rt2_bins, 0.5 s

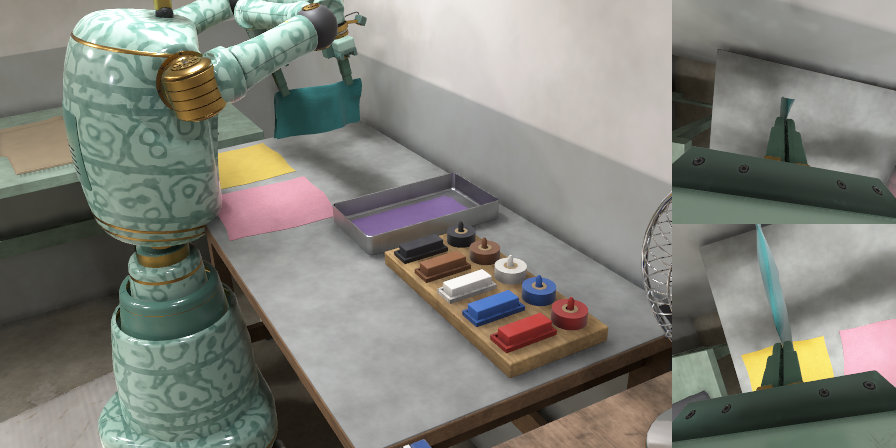R 405 137 184, 27 -1 -96, -1 -100 0, 2. L 585 135 180, 18 0 -98, -1 -100 0, 2. Base. Camera -162 -1547 689, 33 83 -45, 91 -41 -8

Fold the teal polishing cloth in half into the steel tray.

0 125 126 132 128 128 128 252 124 127 132 128 127 129 253 128 128 128
